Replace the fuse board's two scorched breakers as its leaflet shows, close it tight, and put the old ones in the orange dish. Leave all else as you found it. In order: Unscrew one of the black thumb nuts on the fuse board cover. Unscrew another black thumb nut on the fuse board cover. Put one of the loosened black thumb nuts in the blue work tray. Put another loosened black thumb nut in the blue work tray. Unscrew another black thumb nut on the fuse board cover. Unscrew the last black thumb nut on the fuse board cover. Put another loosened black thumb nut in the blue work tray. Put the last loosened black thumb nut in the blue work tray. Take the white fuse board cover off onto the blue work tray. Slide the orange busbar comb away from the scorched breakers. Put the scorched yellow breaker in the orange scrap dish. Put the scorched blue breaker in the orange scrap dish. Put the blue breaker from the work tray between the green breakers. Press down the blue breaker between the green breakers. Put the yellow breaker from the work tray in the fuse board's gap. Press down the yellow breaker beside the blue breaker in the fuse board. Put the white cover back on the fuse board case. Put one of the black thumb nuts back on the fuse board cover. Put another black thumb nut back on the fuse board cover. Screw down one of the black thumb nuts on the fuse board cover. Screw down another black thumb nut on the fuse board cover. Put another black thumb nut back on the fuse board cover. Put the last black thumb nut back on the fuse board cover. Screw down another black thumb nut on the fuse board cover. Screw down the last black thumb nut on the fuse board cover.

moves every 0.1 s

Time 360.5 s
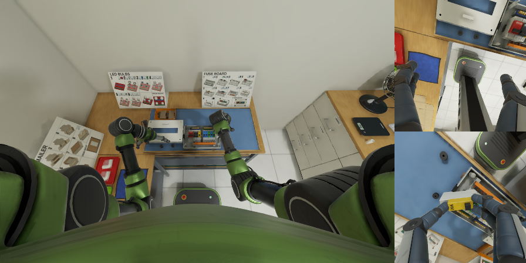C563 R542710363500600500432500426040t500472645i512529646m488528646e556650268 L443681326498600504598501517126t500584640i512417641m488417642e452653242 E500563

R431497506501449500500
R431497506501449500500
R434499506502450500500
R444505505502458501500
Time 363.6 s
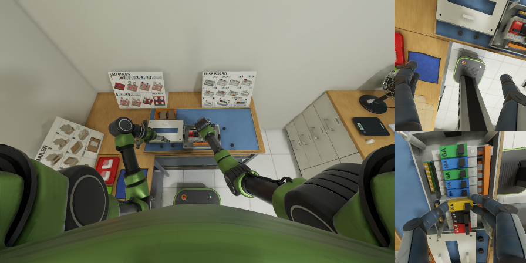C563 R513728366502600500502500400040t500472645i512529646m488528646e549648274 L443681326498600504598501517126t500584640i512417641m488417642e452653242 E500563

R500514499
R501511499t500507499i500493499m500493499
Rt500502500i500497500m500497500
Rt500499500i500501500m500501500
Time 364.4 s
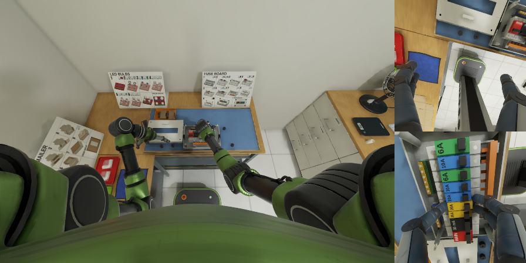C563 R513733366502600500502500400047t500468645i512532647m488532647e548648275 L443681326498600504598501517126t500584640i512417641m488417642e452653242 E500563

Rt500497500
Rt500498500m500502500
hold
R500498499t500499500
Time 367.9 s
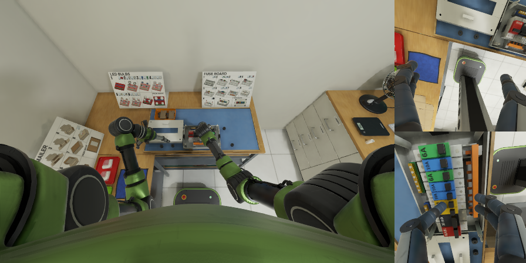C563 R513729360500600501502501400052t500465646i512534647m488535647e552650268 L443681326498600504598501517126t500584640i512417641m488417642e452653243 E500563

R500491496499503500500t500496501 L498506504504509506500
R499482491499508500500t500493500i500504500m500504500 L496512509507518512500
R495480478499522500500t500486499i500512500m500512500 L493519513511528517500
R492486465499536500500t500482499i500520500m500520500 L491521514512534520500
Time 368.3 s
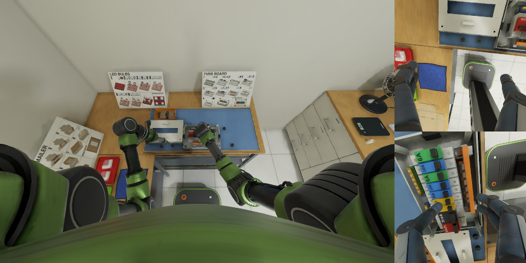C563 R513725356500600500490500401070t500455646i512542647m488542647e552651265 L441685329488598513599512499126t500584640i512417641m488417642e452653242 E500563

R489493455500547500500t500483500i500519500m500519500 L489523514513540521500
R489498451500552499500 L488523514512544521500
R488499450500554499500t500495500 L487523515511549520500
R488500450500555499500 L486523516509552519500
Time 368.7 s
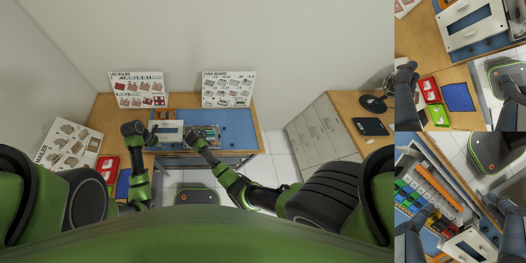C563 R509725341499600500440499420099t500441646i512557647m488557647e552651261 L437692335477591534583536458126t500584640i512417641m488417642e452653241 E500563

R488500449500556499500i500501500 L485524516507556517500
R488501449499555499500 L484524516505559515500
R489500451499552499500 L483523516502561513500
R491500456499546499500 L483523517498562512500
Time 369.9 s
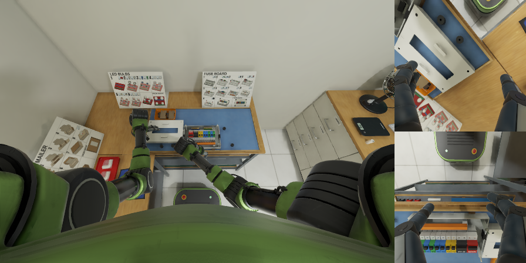C563 R504725320500600500401500488100t500441646i512558647m488557647e549651260 L422715351512599511423516438126t500584640i512417641m488417642e446650270 E500563

L493512510491533511500
L496506505495519507500
hold
hold
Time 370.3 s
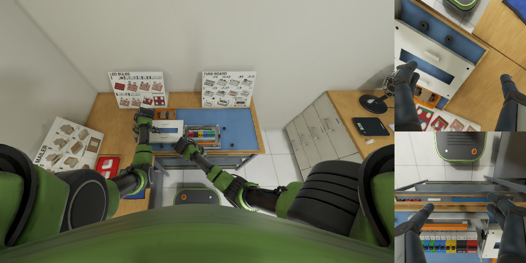C563 R504725320500600500401500488100t500441646i512558647m488557647e549651260 L420717353506600503410506456126t500584640i512417641m488417642e447648275 E500563

hold
hold
B501499500
B508496500
B520489500
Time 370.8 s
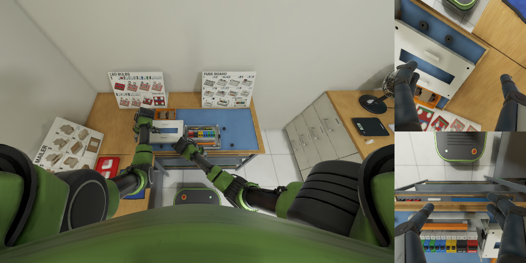C563 R505725320500600500401500488100t500441646i512558647m488557647e549651261 L420717354505600503410506457126t500584640i512417641m488417642e447648276 E500563

B532481500
B540476499
B543475499
B539477499
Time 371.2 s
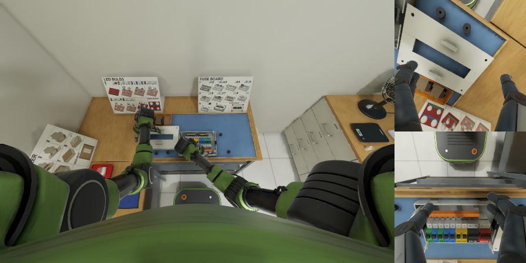C563 R505725320500600500401500488100t500441646i512558647m488557647e549651260 L421717354505600503410506456126t500584640i512417641m488417642e447648275 E500563

B530482500
B516490500
hold
hold
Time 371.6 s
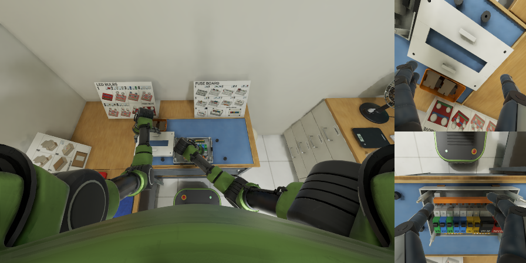C563 R503725317500600499401500488100t500441646i512558647m488557647e547651256 L419717351505600502410505456126t500584640i512417641m488417642e445649270 E500563

hold
hold
hold
hold
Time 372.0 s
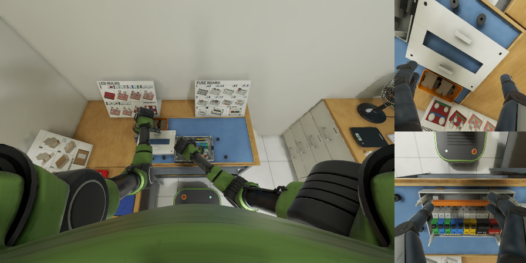C563 R505725321500600500401500488100t500441646i512558647m488557647e549651261 L421717354505600503410506456126t500584640i512417641m488417642e447648276 E500563

hold
hold
hold
hold
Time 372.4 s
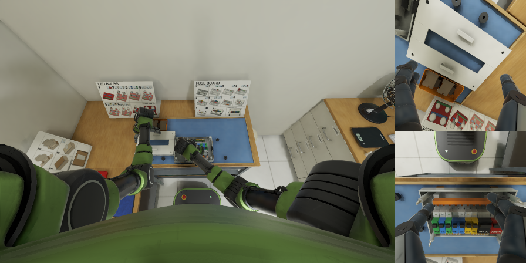C563 R504725319500600499401500488100t500441646i512558647m488557647e549651259 L420717353505600503410506456126t500584640i512417641m488417642e446648274 E500563

hold
hold
hold
hold
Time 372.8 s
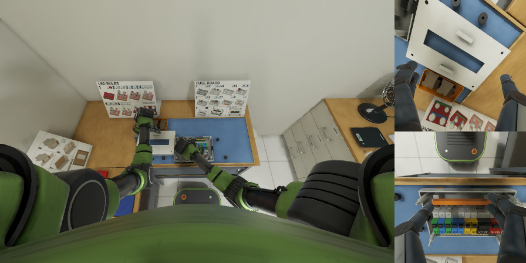C563 R504725320500600499401500488100t500441646i512558647m488557647e549651260 L420717353505600503410506456126t500584640i512417641m488417642e447648275 E500563

hold
hold
hold
hold
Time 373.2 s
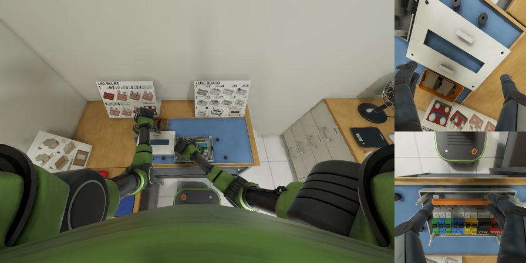C563 R504725320500600500401500488100t500441646i512558647m488557647e549651260 L420717353505600503410506456126t500584640i512417641m488417642e447648275 E500563

hold
R500510500 L501504499500488501500
R500521500 L501509499499475502500
R499530499 L502514498499464502500
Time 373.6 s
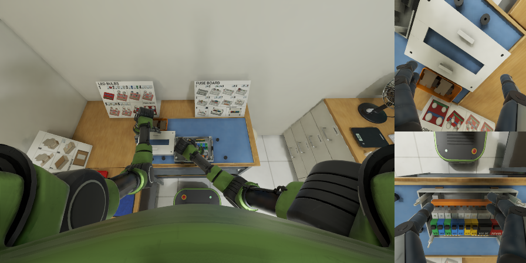C563 R504727320500600500401500488100t500441646i512558647m488557647e548651261 L420718353504600503415505448126t500584640i512417641m488417642e446648276 E500563

R499533499 L501515499498459502500
R499530500 L502516498498457502500
R500523501 L502516498497456502500
R501515504 L505518498497456501500
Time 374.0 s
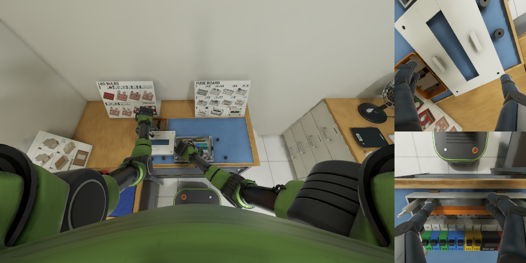C563 R504737320500600499401500488100t500441646i512558647m488557647e545650263 L421724353501600502446503416126t500584640i512417641m488417642e444645284 E500563

R501507507 L509519498497456501500
R500503510 L514520498498458500500
R501500510 L516519498499462500500
R501500509 L513514498499473500500
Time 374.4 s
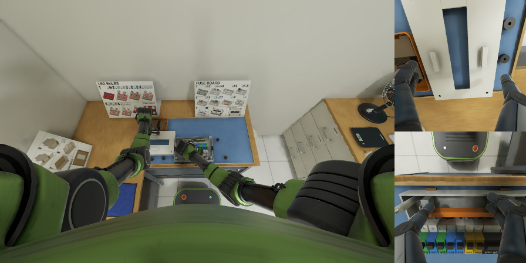C563 R504739323500600499401500488100t500441646i512558647m488557647e543649265 L424730353500600500488500401126t500584640i512417641m488417642e442641292 E500563

R501499508
R500499506
R500499504 L502500499
hold
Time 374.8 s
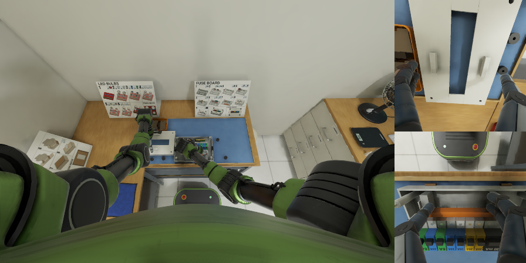C563 R504739325500600499401500488100t500441646i512558647m488557647e542649267 L426732353500600500502500400126t500584640i512417641m488417642e441640294 E500563

hold
R501500498
R501500497
R501500494
R501499493
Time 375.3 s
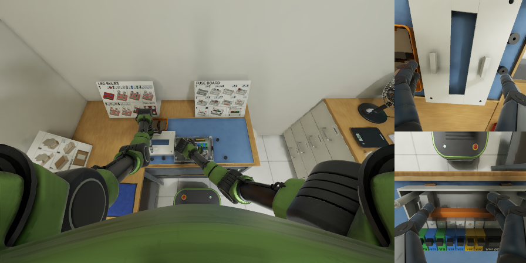C563 R504739325500600500401500488100t500441646i512558647m488557647e542649267 L426732353500600500502500400126t500584640i512417641m488417642e441640294 E500563

R501499493
hold
hold
hold
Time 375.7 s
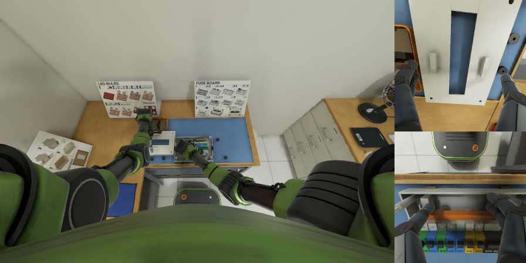C563 R504739323500600499401500488100t500441646i512558647m488557647e543649266 L426732353500600500501500400126t500584640i512417641m488417642e441640294 E500563

hold
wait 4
R501487499 L503506500t500499501m500501501
R501473499 L505513501501499500500t500489505i500507503m500509504
R502458499 L505518501t500496502i500502502m500504502
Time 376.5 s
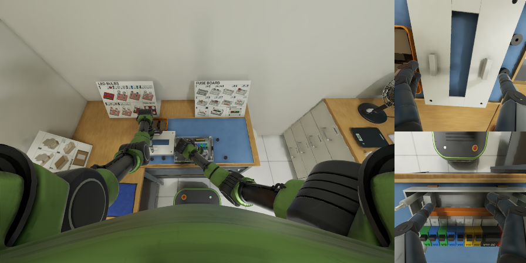C563 R504734323500600500401500488100t500441646i512558647m488557647e544650265 L427735353500600500502500400126t500579643i512420643m488421644e441639295 E500563

R506451499t500504500i500497500m500496500 L504518500t500492504i500505503m500507503
R520453501t500511500i500489500m500489500 L502512500t500474508i500520507m500521507
R535459502t500511500i500489500m500488500 Lt500491502i500506503m500505502
R551470504500500500500t500511500i500489500m500488500 Lt500501499i500507501m500505500
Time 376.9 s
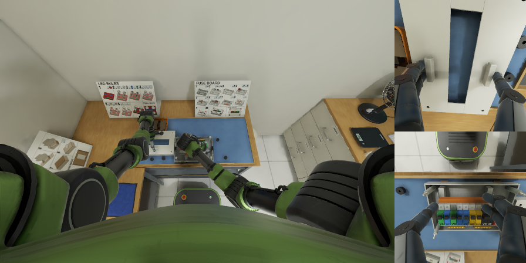C563 R510721324500600500401500488080t500451646i512548647m488547647e550651260 L427739353500600500502500400126t500571646i512428647m488429647e441636300 E500563

R561479505t500511500i500489500m500488500 Lt500486504i500511503m500512503
R567486506t500512500i500488500m500488500 Lt500463505i500527505m500528505
R568489506t500512500i500488500m500488500 Lt500443501i500541504m500542504
R569490506t500512500i500488500m500488500 Lt500443501m500542504
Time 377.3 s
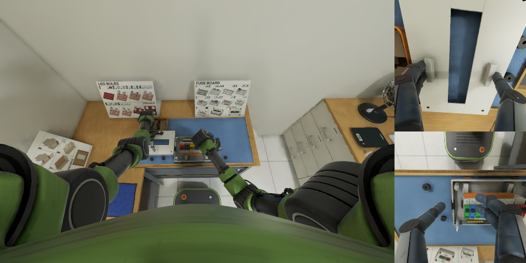C563 R529716327499600499401499488052t500465646i512534647m488533647e558653253 L427739354500600500502500400121t500569646i512431647m488431647e440636300 E500563

R569490506501500499500t500505499i500496499m500496499 L500499499t500443499i500542503m500544503
R569490506t500519494i500485496m500485496 L500495499
R569490506t500502500i500498500m500499500 L500490499
R569490506501501499500t500516496i500487498m500488498 L499482499
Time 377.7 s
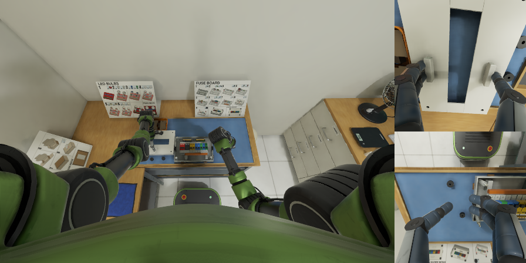C563 R551713329499600500401499488031t500477644i512525645m488524645e562653246 L427737353500600500502500400121t500568646i512430647m488430647e441636298 E500563

R568490505t500495503i500502502m500503502 L498478498
R560491504t500495502i500502501 L498480498
R549492503
R533495502
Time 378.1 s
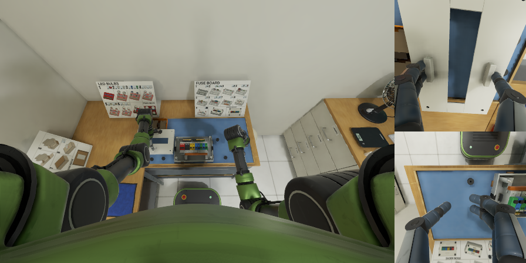C563 R568710331499600500401499489035t500474646i512525646m488525647e562653243 L426732353500600501502501400121t500568646i512430647m488430647e441640294 E500563

hold
hold
hold
hold
hold
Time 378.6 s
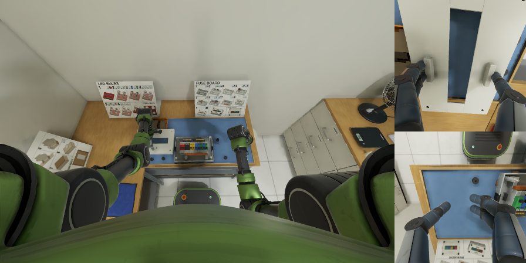C563 R571710331500600500401500489036t500473646i512526646m488526647e562653243 L426732353500600500502500400121t500568646i512430647m488430647e441640293 E500563

hold
hold
hold
L493491500500513501500
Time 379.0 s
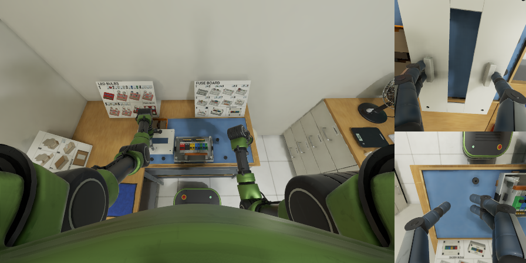C563 R571710331500600500401500489036t500473646i512526646m488526647e562653243 L426732353500600500502500400121t500568646i512430647m488430647e441640294 E500563

L486484500500526501500
L483478500500538501500
L485476499499544500500
L490476498499547500500
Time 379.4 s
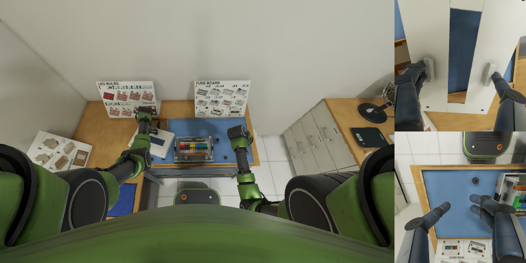C563 R571710331500600500401500489036t500473646i512526646m488526647e562653243 L421726354500600501464501407121t500568646i512430647m488430647e443642290 E500563

L494477499499548501500
L500479498500548501500
L504481497500548501500
L512483496500548501500
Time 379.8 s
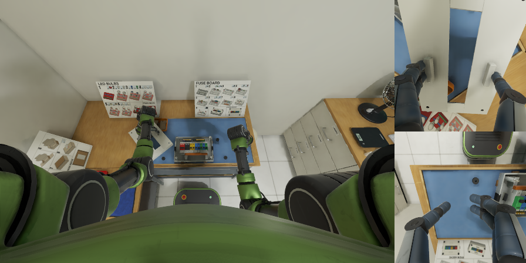C563 R571710331500600500401500489036t500473646i512526646m488526647e562653243 L421720353500600500422500437121t500568646i512430647m488430647e446646281 E500563

L520485495500549501500
L532488493500549501500
L543492490500548501500
L552494489500548501500
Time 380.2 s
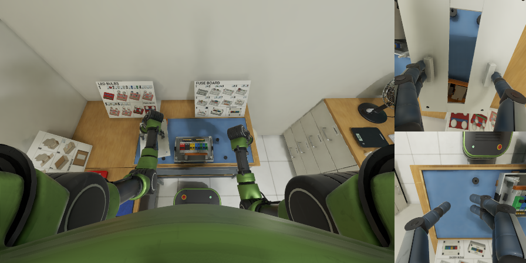C563 R571710332500600500401500489036t500473646i512526646m488526647e562653243 L431717352499600500401500485121t500568646i512430647m488430647e450650270 E500563

L557496488500548500500m500546503
L559497488500548500500
L559497488500548500500
L559497488500548500500
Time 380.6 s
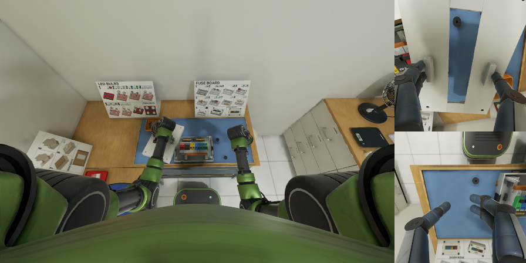C563 R571710332500600500401500489036t500473646i512526646m488526647e561653243 L449716349499600500407499537121t500568646i512430647m488430647e452652259 E500563

L559497488500548500500
L560497488500548499500
L560497488500548499500
L560497488500548499500
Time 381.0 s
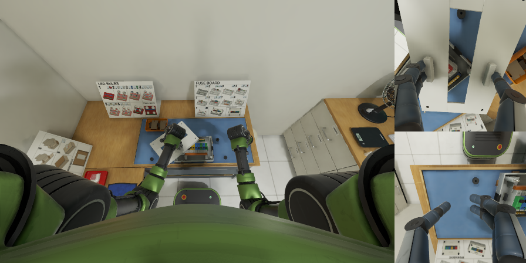C563 R571710332500600500401500489036t500473646i512526646m488526647e561653243 L468715346498600500438499578121t500568646i512430647m488430647e452653251 E500563

L560497488500548499500
L560498488500547498500
L559499489500544498500
L555504492500534498500
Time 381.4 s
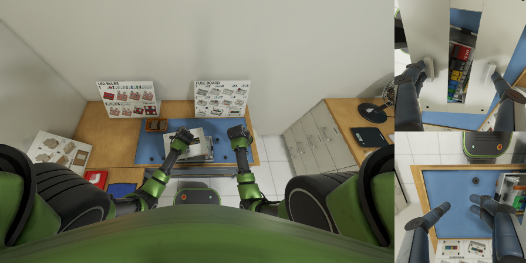C563 R571710332500600500401500489036t500473646i512526646m488526647e561653244 L486715343499600501483499599121t500568646i512430647m488430647e451653248 E500563

L549510494500522499500
L536516497500512499500
L523521498
L512523499
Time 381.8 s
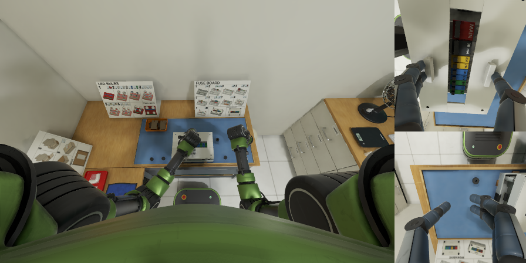C563 R571710332500600500401500489036t500473646i512526646m488526647e561653243 L497721342499600501497499600121t500568646i512430647m488430647e453653251 E500563

L505522498
L501515499
hold
hold
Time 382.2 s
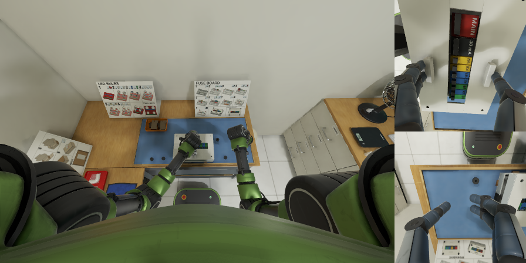C563 R571710332500600500401500489036t500473646i512526646m488526647e561653243 L498725342500600501498499600121t500568646i512430647m488430647e454653252 E500563

hold
hold
L500499499i500541503
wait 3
L499499500
L499500500501499499500
L499501500
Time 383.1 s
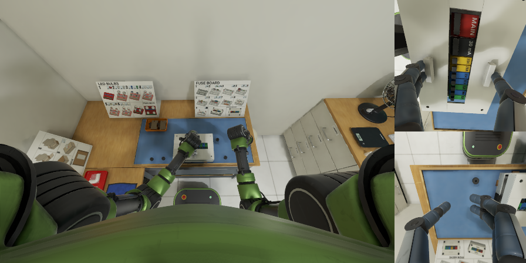C563 R571710332500600500401500489036t500473646i512526646m488526647e561653243 L498726342500600501497499600121t500568646i512430647m488430647e454653252 E500563

L499502500
L500504499
L500506499
L500508499
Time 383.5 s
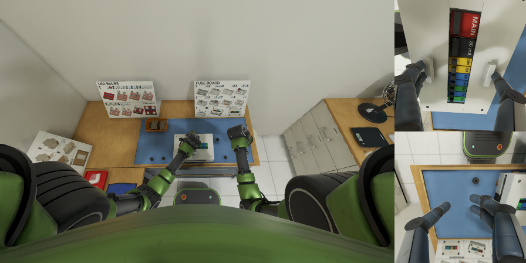C563 R571710332500600500401500489036t500473646i512526646m488526647e561653243 L498728343501600501497499600121t500568646i512430647m488430647e454653252 E500563

L500509499
L500509499
L499508499
L499506499
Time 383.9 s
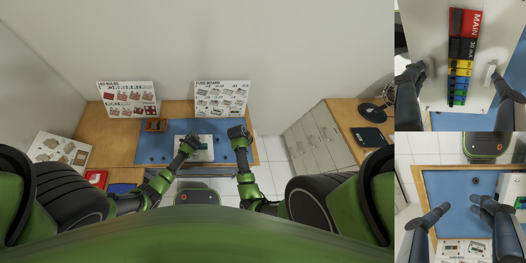C563 R571710332500600500401500489036t500473646i512526646m488526647e561653243 L498731343501600501497499600121t500568646i512430647m488430647e454652253 E500563

hold
hold
hold
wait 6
R491505509500488500500 L500500499500500500500t500458502i500531504m500536504
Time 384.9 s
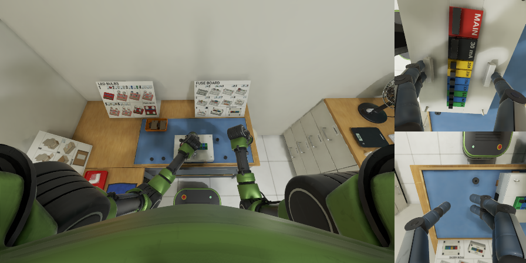C563 R571710332500600500401500489036t500473646i512526646m488526647e561653243 L498731343501600501497499600121t500568646i512430647m488430647e454652253 E500563

R482511520500475500500 Lt500486503i500510503m500512503
R471518532500461500500 Lt500501500i500499500m500499500
R465523540500452500500 Lt500502500i500498500m500498500
R461526544501447500500 Lt500503500i500497500m500497500
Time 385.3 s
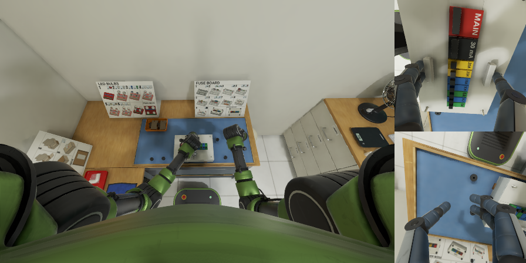C563 R564715340500600499410500457036t500473646i512526646m488526647e561653247 L498731343501600501497499600126t500571646i512427646m488427646e454652253 E500563

R461527544501447500500 Lt500503500i500497499m500497499
R469522535501457500500 Lt500510496i500492496m500492496
R479516524501470500500 Li500494497m500494497
R487511514501481501500
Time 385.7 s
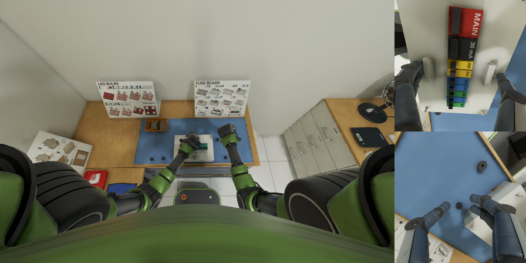C563 R554722351501600499440499420036t500473646i512526646m488526647e560653254 L498731343501600501497499600126t500579643i512421643m488421643e454652253 E500563

R490509510502487501500 L499497498i500498499
R492508508501489501500 L497486498500498500500
R492508508501490500500 L491475497500494500500t500496502i500504502m500504502
R492508508501490500500 L476473493500484500500t500489504i500512504m500511504
